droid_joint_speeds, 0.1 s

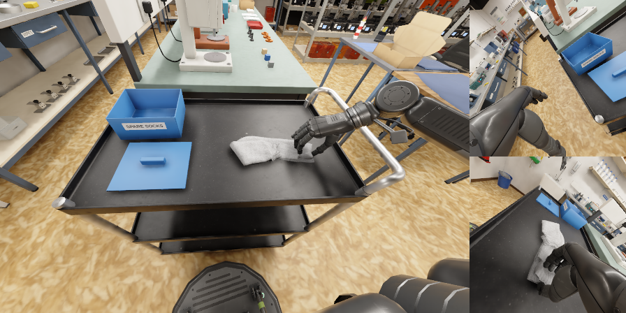R joints 114 88 -98 107 127 -67 -56, 420 -347 868, 4 11 -99, 36 93 12, 31, tips 15 21 124, 21 67 125, 4 67 126, -12 67 122, -28 90 109. L joints 130 81 -75 113 -86 95 -152, 424 378 1054, 0 0 -100, -100 9 0, 96, tips 15 13 123, 21 -104 125, 4 -107 126, -12 -107 122, -28 -104 102. Torso joints 158. Base. Head -16 40. Camera 173 -23 1229, 59 -21 -78, -26 -96 5

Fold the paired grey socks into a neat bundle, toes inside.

[-0.01, -0.02, 0.00, 0.01, -0.01, 0.03, 0.03, 0.76, 0.000, 0.010, 0.000, 0.000, -0.011, 0.000, 0.000, -0.015, 0.000, 0.000, -0.015, 0.000, 0.000, 0.000, 0.000, 0.00, 0.00, 0.00, 0.00, 0.00, 0.00, 0.00, 0.00, 0.000, 0.000, 0.000, 0.000, 0.000, 0.000, 0.000, 0.000, 0.000, 0.000, 0.000, 0.000, 0.000, 0.000, 0.000, 0.000, 0.000, 0.000, 0.00, 0.00, 0.00]
